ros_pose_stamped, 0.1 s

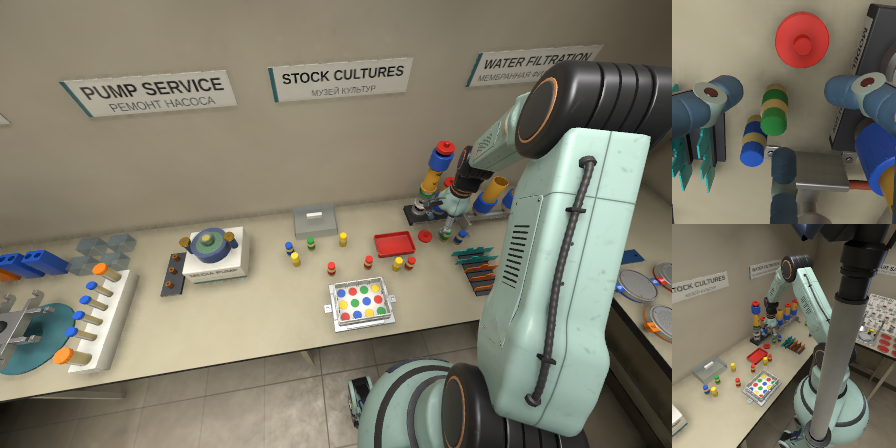R 465 -217 106, 0 0 -100, 92 -40 0, 56, tips 0 -36 147, 31 18 147, -31 18 147. Base. Head -9 54. Camera 42 199 770, 58 -9 -81, -15 -99 0
pose: {position: {x: 0.4647, y: -0.2167, z: 0.1063}, orientation: {x: 0.836, y: 0.549, z: 0.000, w: 0.001}}
gripper: {position: 0.0565}
thumb: {thumb_x: 0.0000, thumb_y: -0.0364, thumb_z: 0.1467}
index: {index_x: 0.0315, index_y: 0.0180, index_z: 0.1467}
middle: {middle_x: -0.0312, middle_y: 0.0180, middle_z: 0.1466}
base: {forward: 0.0000, left: 0.0000, turn_left: 0.000}
head: {pan: -0.150, tilt: 0.950}

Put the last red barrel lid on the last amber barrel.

pose: {position: {x: 0.4769, y: -0.2009, z: 0.0713}, orientation: {x: 0.783, y: 0.622, z: 0.002, w: 0.003}}
gripper: {position: 0.0572}
thumb: {thumb_x: 0.0000, thumb_y: -0.0368, thumb_z: 0.1470}
index: {index_x: 0.0311, index_y: 0.0184, index_z: 0.1468}
middle: {middle_x: -0.0320, middle_y: 0.0186, middle_z: 0.1468}
base: {forward: 0.0000, left: -0.0001, turn_left: 0.000}
